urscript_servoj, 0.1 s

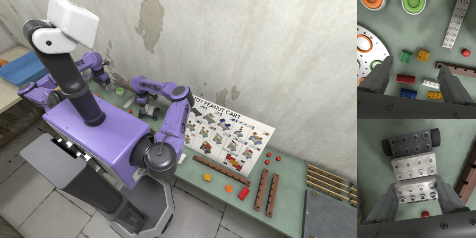R joints 91 -12 70 72 -58 -85 -5, 414 156 59, 0 0 -100, -92 -38 0, 63. L joints 143 108 40 127 -56 -125 -109, 357 414 150, 0 -1 -100, 4 -100 1, 78. Torso joints 760. Base. Camera -94 -416 896, 51 33 -79, 53 -85 0
servoj([1.5959, -0.2179, 1.2235, 1.2646, -1.0134, -1.4761, -0.0816]) # right
rq_move(85) # right
servoj([2.5012, 1.8906, 0.7048, 2.2216, -0.9811, -2.1834, -1.9046]) # left
rq_move(43) # left
set_torso([0.760])
set_base([0.000, 0.000, 0.0000])

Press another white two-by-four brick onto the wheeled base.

servoj([1.6010, -0.2181, 1.2264, 1.2632, -1.0053, -1.4816, -0.0827]) # right
rq_move(112) # right
servoj([2.5019, 1.8896, 0.7027, 2.2203, -0.9824, -2.1815, -1.9061]) # left
